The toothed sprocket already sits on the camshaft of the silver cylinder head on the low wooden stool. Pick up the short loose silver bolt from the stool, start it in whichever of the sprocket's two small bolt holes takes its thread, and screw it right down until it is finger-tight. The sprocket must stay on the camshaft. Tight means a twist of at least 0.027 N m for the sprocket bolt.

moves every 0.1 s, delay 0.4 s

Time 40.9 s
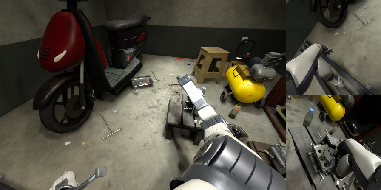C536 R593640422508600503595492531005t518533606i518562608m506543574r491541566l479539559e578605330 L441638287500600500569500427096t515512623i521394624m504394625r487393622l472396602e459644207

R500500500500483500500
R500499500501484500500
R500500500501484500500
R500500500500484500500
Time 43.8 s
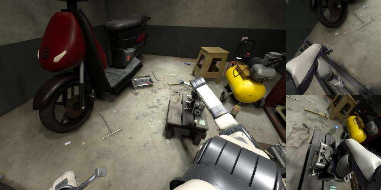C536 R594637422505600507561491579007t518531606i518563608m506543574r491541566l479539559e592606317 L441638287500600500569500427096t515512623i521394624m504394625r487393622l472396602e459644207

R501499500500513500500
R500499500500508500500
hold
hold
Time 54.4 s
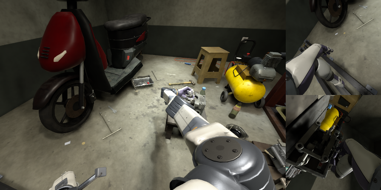C536 R596636422586516451550499587000t519536606i519555608m507545565r490542557l478541552e542594349 L441638287500600500569500427096t515512623i521394624m504394625r487393622l472396602e459643207

Rt500494500i500505499
Rt500496500i500506500m500500502r500499502l500499501
Rt499499500i499504500m500499505r500499504l500500503
Rm500499507l500499503
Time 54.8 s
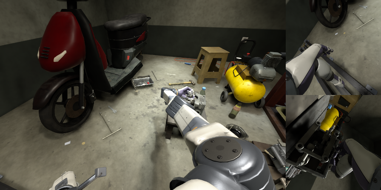C536 R596636422586516451550499587000t519536607i519556608m507545565r490542557l478541552e542594349 L441638287500600500569500427096t515512623i521394624m504394625r487393622l472396602e459644207

hold
Rm499500504r500500502l501498503
Rr500500502l501499503
Rm500500502r500500502l501499503
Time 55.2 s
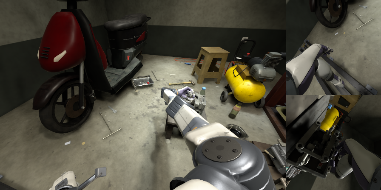C536 R596636422586515451550499587007t519531607i519562608m507544567r490541559l478541553e542594349 L441638287500600500569500427096t515512623i521394624m504394625r487393622l472396602e459644207

Rr500500502
Rm500500501r500500502l500500502
Rr500500502
R500497499500499501500
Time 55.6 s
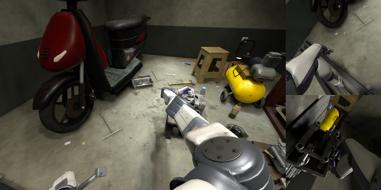C536 R596636422586515451550499587006t518532607i518562608m506543573r490541562l478539556e542594349 L441638287500600500569500427096t515512623i521394624m504394625r487393622l472396602e459644207

R500495499501497502500r500499501
R501493498503496503500
R500492499505495506500
R500491499506495509500e539499489
R501492499508497512500
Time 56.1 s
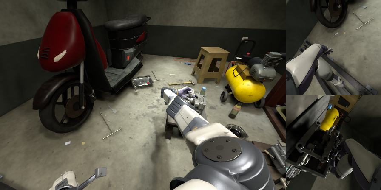C536 R596636422586516451550499587006t518532607i518562608m506543574r490541565l479539559e545596348 L440638287500600500569500427096t515512623i521394624m504394625r487393622l472396602e459644207

R501496500509501515500
R502499500510503516500
R502500499511504517500
R502499499512504517500
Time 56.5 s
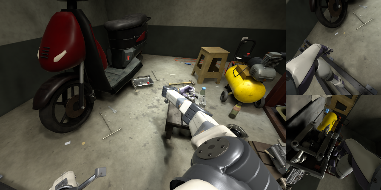C536 R596633422587523457544497590006t518532607i518562608m506543574r490540566l479539560e562599342 L441638287500600500569500427096t515512623i521394624m504394625r487393622l472396602e459643207

R502499499512504516500
R502499500512504516500
R502500499511504516500
R502500499512504516500
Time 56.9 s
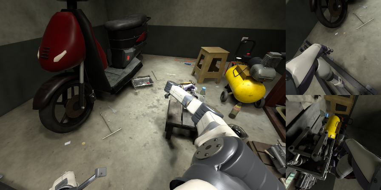C536 R597633421578549462547494588006t518532607i518562608m506543574r490540566l479539560e570598340 L441638287500600500569500427096t515512623i521394624m504394625r487393622l472396602e459644207

R502500499512504515500
R502500499512504515500
R502500499512504515500
R502500499513504515500
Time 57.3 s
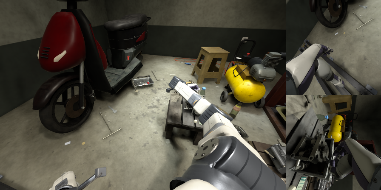C536 R596634421562571468553491584006t518532607i518562608m506543574r490540566l479539560e577597336 L441638287500600500569500427096t515512623i521394624m504394625r487393622l472396602e459644207

R501501499513504515500
R501501499513504515500
R501501499513504514500
R502500499513503512500
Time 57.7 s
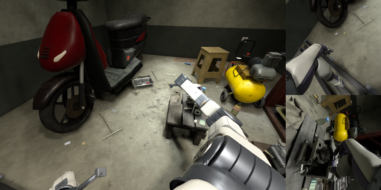C536 R597634421546586477559489580006t518532607i518562608m506543574r490540566l479539560e583598332 L441638287500600500569500427096t515512623i521394624m504394625r487393622l472396602e459644207

R502501499511503510500e506510486
R501500499508502509500
R501500500506502507500
R500500500505501505500
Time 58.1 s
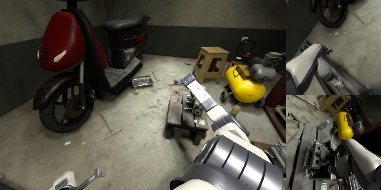C536 R596635422524597495567488573006t518532607i518562608m506543574r490540566l479539560e587602325 L441638287500600500569500427096t515512623i521394624m504394625r487393622l472396602e459643207

hold
R500500500
hold
hold
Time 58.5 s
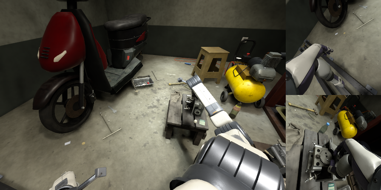C536 R596635422512599506570487570006t518532607i518562608m506543574r490540566l479539560e589606320 L441638287500600500569500427096t515512623i521394624m504394625r487393622l472396602e459644207

R501496499
R501493498
R501491498
R501493498
hold
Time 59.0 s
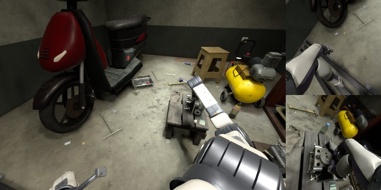C536 R596635422509599509571487569006t518532607i518562608m506543574r490540566l479539560e589607320 L441638287500600500569500427096t515512623i521394624m504394625r487393622l472396602e459644207

hold
hold
R499505501499502500500
R498511503499503501500
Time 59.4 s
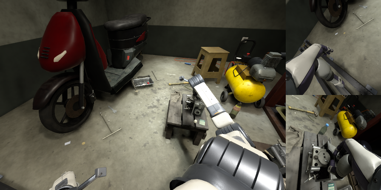C536 R597632421509599509571487569006t518532607i518562608m506543574r490540566l479539560e589606319 L441638287500600500569500427096t515512623i521394624m504394625r487393622l472396602e459644207

R497516503499505501500
R498517502499506502500
R499514501498505502500
R500510501498504501500
R499505500
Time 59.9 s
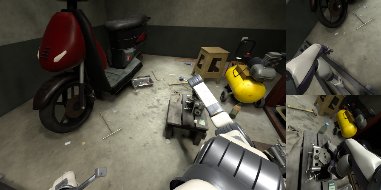C536 R596634422509599508573488567006t518532607i518562608m506543574r490540566l479539560e588606320 L441638287500600500569500427096t515512623i521394624m504394625r487393622l472396602e459644207

R500503500500501500500
hold
R500502500
R500503500
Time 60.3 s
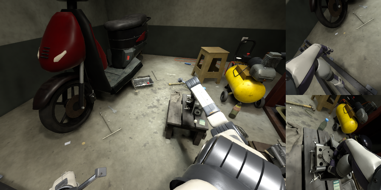C536 R596639422507600505578491562006t518532607i518562608m506543574r490540566l479539560e586607322 L441638287500600500569500427096t515512623i521394624m504394625r487393622l472396602e459644207

hold
Ri500501500
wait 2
Rt500505500i501496501
hold
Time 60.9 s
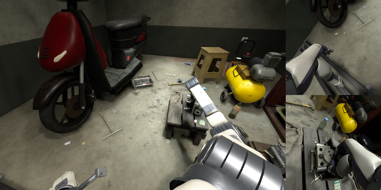C536 R596640422508600506578490562006t518532607i518562607m506543574r490540566l479539560e585608322 L441638287500600500569500427096t515512623i521394624m504394625r487393622l472396602e459644207

Ri500495500
Ri500494500
Ri500495500
Rt500496500i501495499
Rt500499499i501498498
R500501500t500501499i501497498m500500497r500500497l501501498
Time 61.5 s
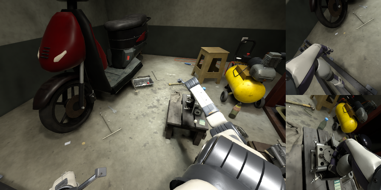C536 R596640422508600505578491562000t518536606i519557608m506543574r490540566l479539560e585608322 L441638287500600500569500427096t515512623i521394624m504394625r487393622l472396602e459644207

Rl501500497
Rt500502500m500500497r500500497l501500497
Ri500498500m500500497r500500497l500500498
Ri500498499m500500497l500500498
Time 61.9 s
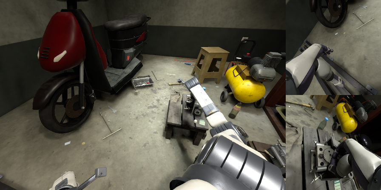C536 R596640422507600505578491562000t518536605i519553607m506543574r490540566l479539560e585608322 L441638287500600500569500427096t515512623i521394624m504394625r487393622l472396602e459644207

Rt500502499m500500497r500501498l500501498
Ri500497499m500500497r500501498
R500500500m500501498l500501499
R500499500r500501499l500501499
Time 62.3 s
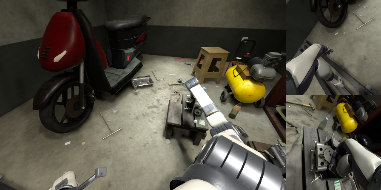C536 R596640422507600505578491562000t518537606i519552607m506543570r490540562l479539556e585608322 L441638287500600500569500427096t515512623i521394624m504394625r487393622l472396602e459644207

R500498500
R499498501
R498499502
R497500504
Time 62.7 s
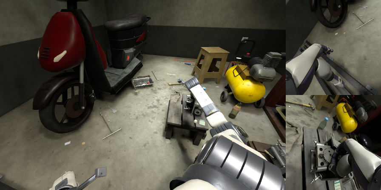C536 R596640422507600505578491562000t518537606i519552608m506544566r490541560l479540554e585608322 L441638287500600500569500427096t515512623i521394624m504394625r487393622l472396602e459644207

R497500505
R496500505
R497500504
R497501503
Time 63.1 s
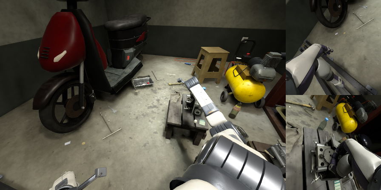C536 R595640423507600505578491562000t518537606i519552608m506544566r490541559l479541554e585607323 L441638287500600500569500427096t515512623i521394624m504394625r487393622l472396602e459644207

R499501502
R499501501
hold
R500501500
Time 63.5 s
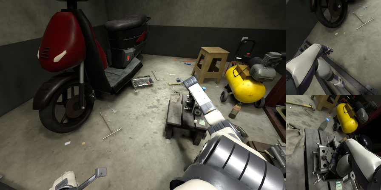C536 R594640424507600505578491562000t518537606i519552608m506544566r490541559l479541554e584607325 L441638287500600500569500427096t515512623i521394624m504394625r487393622l472396602e459644207

hold
hold
hold
hold
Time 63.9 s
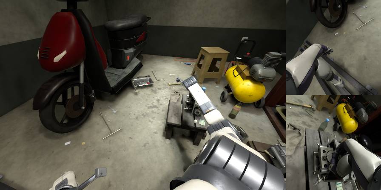C536 R594640425508600505578491562000t518537606i519552608m506544566r490541559l479541554e583607325 L441638287500600500569500427096t515512623i521394624m504394625r487393622l472396602e459644207

R500502500
hold
hold
hold
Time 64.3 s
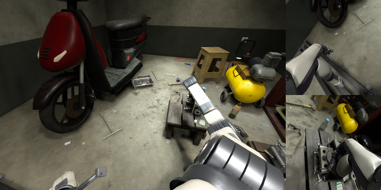C536 R594640425507600505578491562000t518537606i519552608m506544566r490541559l479541554e583607325 L441638287500600500569500427096t515512623i521394624m504394625r487393622l472396602e459644207

Rt500501500i500499499
Rt500500501i500499500
Rt500498500i500502500
Rt500495500i499504500
Rt500492501i499511500m500500502r500500502l500499501
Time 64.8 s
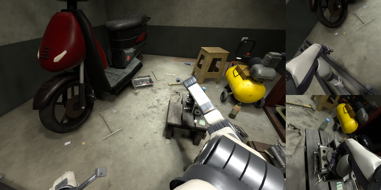C536 R594640425507600505578491562000t518537605i519552607m506544566r490541559l479541554e583607325 L441638287500600500569500427096t515512623i521394624m504394625r487393622l472396602e459644207

Rt500491502m500498504r500500503l500498503
Rt500492502m500499504r499500503l500499504
Rt500494501m500500505r499500503l500499504
Rt500495501m500501504r500500502l500500502
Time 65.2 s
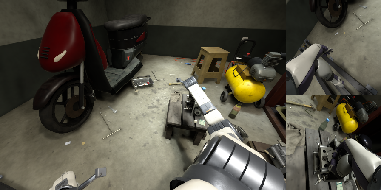C536 R594640425507600505578491562000t518534605i519554607m506544566r490541559l479541554e583607325 L441638287500600500569500427096t515512623i521394624m504394625r487393622l472396602e459644207

Rr500500502l501500502
Rt500498502
Rm500500501r500499501
Rr500499501
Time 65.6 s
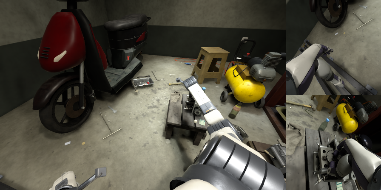C536 R594640425507600505578491562011t517527605i518563607m506543572r490541563l478539558e583607325 L441638287500600500569500427096t515512623i521394624m504394625r487393622l472396602e459644207

Rt500499501
hold
Rt500500501
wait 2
R500501500t500505500i500499500
R500500499500501500500t500502499i500498499m500500499l500500499
R501500498500506500500t500503499i500497499m500500497r500500497l500500497
R502500496500509500500t500502499i500497499
R502500495500508500500m500500497r500500497
R502500495t500502500m500500497r500500497l500500498
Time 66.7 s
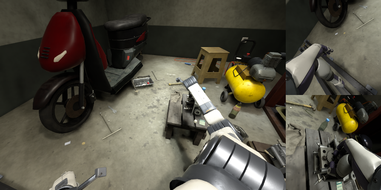C536 R594640425507600505578491562009t517528607i518562607m506544574r490540566l479539560e583607325 L441638287500600500569500427096t515512623i521394624m504394625r487393622l472396602e459644207

R501501497t500501501i499502501m500500502r500500502l500500502
Rm500499504r500500502l501499503
R500502500
Rm500500502r500500502l500500502
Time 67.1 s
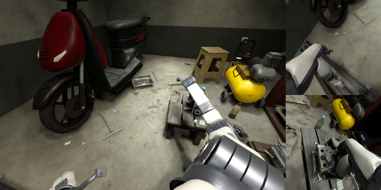C536 R594640423508600504584491554005t517531605i518559606m506544570r490540562l479539557e582607326 L441638287500600500569500427096t515512623i521394624m504394625r487393622l472396602e459644207

Rr500500502
hold
hold
Rt500504500i500495500
hold
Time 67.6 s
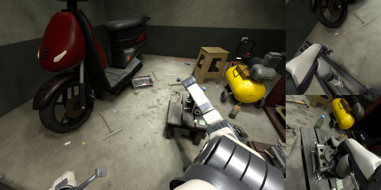C536 R594640423508600505584491554005t517532606i518562608m507543574r490540565l479539560e582607325 L441638287500600500569500427096t515512623i521394624m504394625r487393622l472396602e459644207

hold
Rt500502501i500497500
Rt500499500i500498499l500500499
Rt501501499i501497498m500500497r500500497l501500497
hold
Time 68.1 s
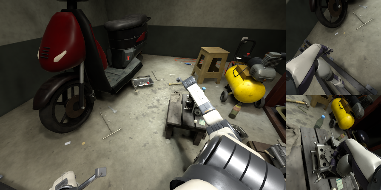C536 R594640423508600504584491554000t517535606i518558608m507543574r490540566l478539560e582607325 L441638287500600500569500427096t515512623i521394624m504394625r487393622l472396602e459644207

Rt501503499i501496498m500500497r500500497l501501497
Rm500500497r500500497l501500497
Ri500497499m500500497r500500497l500500498
Rm500500497r500500497l500500498
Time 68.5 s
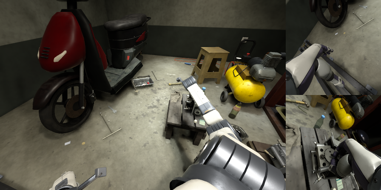C536 R594640423508600504584491554000t517535605i519557607m507543572r490540564l479539558e582607325 L441638287500600500569500427096t515512623i521394624m504394625r487393622l472396602e459644207

Rm500500497l500501498
R500500500t500503499m500500497r500501498
R500499500
R500497500m500501498l500501499
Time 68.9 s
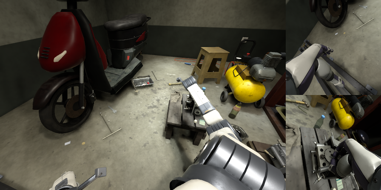C536 R594640423508600504584491554000t518535605i519556607m507543569r490540561l479539555e582607325 L441638287500600500569500427096t515512623i521394624m504394625r487393622l472396602e459644207

R500495500i500497499r499501499
R500494500
R500493500500499500500
R501495500498496498500e506494501
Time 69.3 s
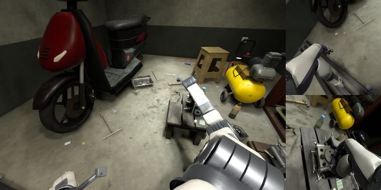C536 R594640423508600504584491554000t517536605i519556607m507543565r490541559l479540553e582607325 L441638287500600500569500427096t515512623i521394624m504394625r487393622l472396602e459644207

R502498500495493496500
R503499500493490495500
R502499500492487494500
R503499500492486493500
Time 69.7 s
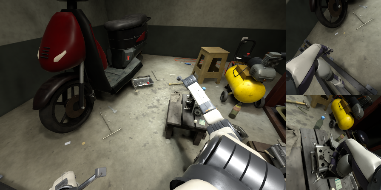C536 R594638423508600504583491555000t517536605i519556608m507544564r490541558l478541553e583607325 L441638287500600500569500427096t515512623i521394624m504394625r487393622l472396602e459644207

R502499500492486492500
R502499500493486492500
R502499500493486492500
R502499500494486491500
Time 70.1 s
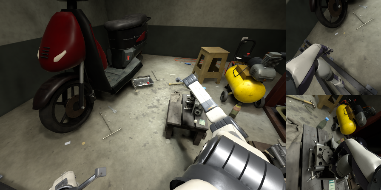C536 R596637422516599496573491568000t517536605i519556608m507544564r490541558l478541553e585603326 L441638287500600500569500427096t515512623i521394624m504394625r487393622l472396602e459643207

R502499500494486491500
R501499500494487491500
R501499500495487491500
R501500500496488491500
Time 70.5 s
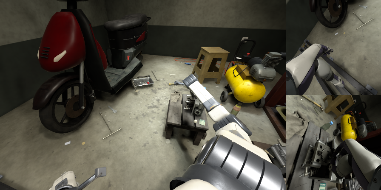C536 R597636422528595490557492582000t517536605i519556608m507544564r490541558l478541553e588600326 L441638287500600500569500427096t515512623i521394624m504394625r487393622l472396602e459644207

R501499500497490493500
R501500500498493494500
R500500500499495496500
R500500500499497498500
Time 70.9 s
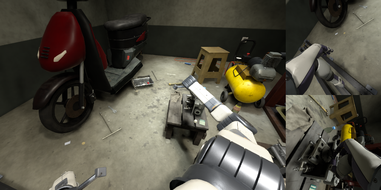C536 R598636422542590490540492591000t517536605i519556608m507544564r490541558l478541553e591598325 L441638287500600500569500427096t515512623i521394624m504394625r487393622l472396602e459643207

hold
R500500500
hold
hold
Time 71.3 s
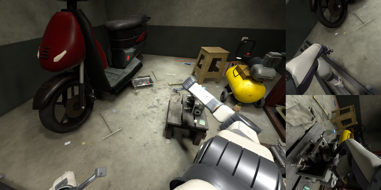C536 R599636422550586491531492595000t517536605i519556608m507544564r490541558l478541553e593597324 L441638287500600500569500427096t515512623i521394624m504394625r487393622l472396602e459643207

R500500500498500495500
R499500500497500490500
R498500501495500486500
R497500501494500483500
R497501501493500481500
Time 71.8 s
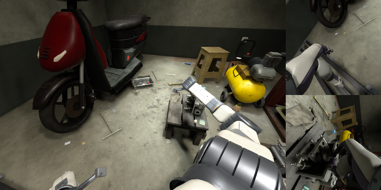C536 R599636422550586491530492595000t517536605i519556608m507544564r490541558l478541553e593597324 L441638287500600500569500427096t515512623i521394624m504394625r487393622l472396602e459643207

R497502501494500481500
R498502501494500482500
R498501501494500484500
R497501501495500486500
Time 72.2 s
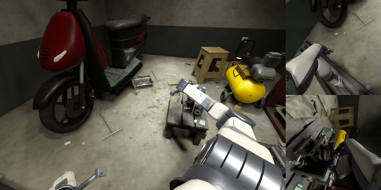C536 R598635422567573485528494596000t517536605i519556608m507544564r490541558l478541553e590595328 L441638287500600500569500427096t515512623i521394624m504394625r487393622l472396602e459644207

R497502500496500488500
R498503500496500490500
R499502500497500492500
R499502500499500495500
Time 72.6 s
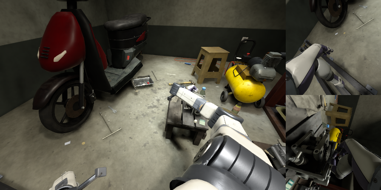C536 R598635422581555480527495596000t517536605i519556608m507544564r490541558l478541553e584597332 L441638287500600500569500427096t515512623i521394624m504394625r487393622l472396602e459643207

R500503500
R500502501
R500502500500499500500
R499502500499499498500
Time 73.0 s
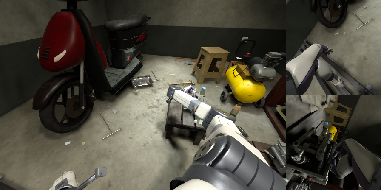C536 R598635422588541477526496596000t517536605i519556608m507544564r490541558l478541553e579599334 L441638287500600500569500427096t515512623i521394624m504394625r487393622l472396602e459643207

R499502500498498494500
R498502501496498490500
R498501501496497487500
R498501500496497486500
